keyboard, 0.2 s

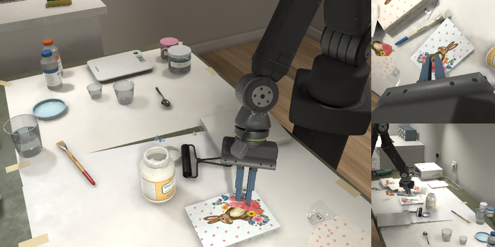R 123 587 505, -7 92 -39, -99 -1 17, 10. Camera 667, 0 61 79, 100 0 0

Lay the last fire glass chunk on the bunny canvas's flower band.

> d23 f29 s3 x10
